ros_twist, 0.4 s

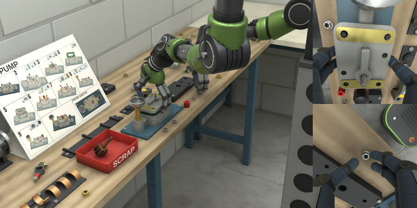R 391 -256 833, 0 0 -100, -74 67 0, 20, tips 0 -19 146, 12 18 147, -12 17 146. L 445 9 866, 4 3 -100, 100 -2 4, 76, tips 0 46 145, 12 -48 146, -12 -47 146. Base. Camera -284 1150 1578, 47 -75 -47, -86 -51 -3

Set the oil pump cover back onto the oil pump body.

right_twist: {linear: {x: 0.001, y: 0.000, z: 0.000}, angular: {x: 0.00, y: 0.00, z: 0.00}}
right_gripper: {position: 0.020}
right_thumb: {thumb_x: 0.000, thumb_y: 0.000, thumb_z: 0.000}
right_index: {index_x: 0.000, index_y: 0.000, index_z: 0.000}
right_middle: {middle_x: 0.000, middle_y: 0.000, middle_z: 0.000}
left_twist: {linear: {x: -0.002, y: -0.006, z: 0.000}, angular: {x: 0.00, y: 0.00, z: 0.00}}
left_gripper: {position: 0.061}
left_thumb: {thumb_x: 0.000, thumb_y: 0.000, thumb_z: 0.000}
left_index: {index_x: 0.000, index_y: 0.000, index_z: 0.000}
left_middle: {middle_x: 0.000, middle_y: 0.000, middle_z: 0.000}
cmd_vel: {linear: {x: 0.000, y: 0.000}, angular: {z: 0.000}}
